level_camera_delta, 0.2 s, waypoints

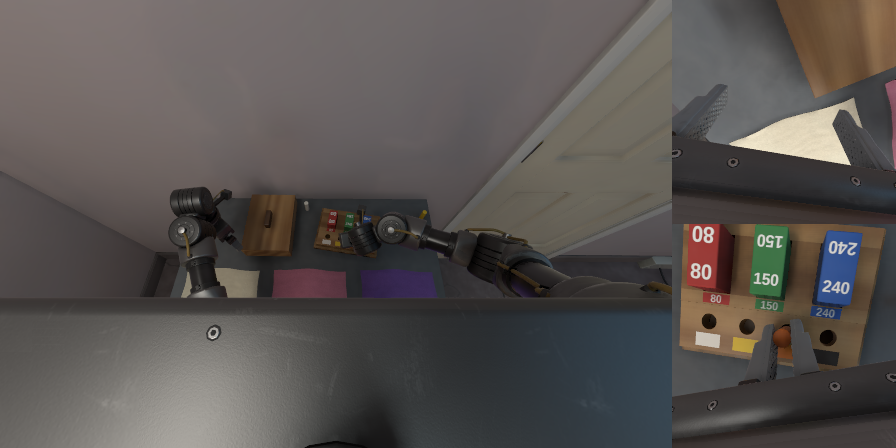R 60 764 337, -7 91 41, 99 0 17, 15. L -354 710 316, 0 100 0, 78 0 -63, 110. Base. Head 0 63. Camera 1620, 0 89 45, 100 0 0

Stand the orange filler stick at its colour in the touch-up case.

R500506500500500500495 B500500500
